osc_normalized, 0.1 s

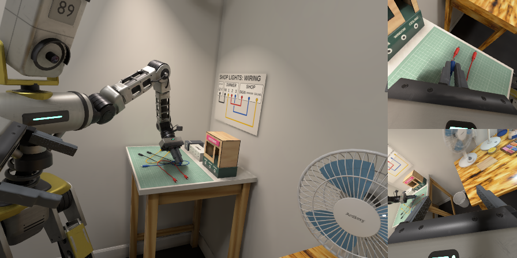R 370 -135 1090, 55 72 -43, 64 -69 -32, 110. L 237 521 878, 67 -28 -69, -38 -92 0, 11. Base. Camera 704 -347 1256, -41 88 -21, 89 44 9

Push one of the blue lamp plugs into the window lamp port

[0.000, 0.000, 0.000, 0.000, 0.000, 0.000, -1.00, 0.030, 0.025, -0.001, -0.003, 0.001, 0.114, 1.00, 0.000, 0.000, 0.000]
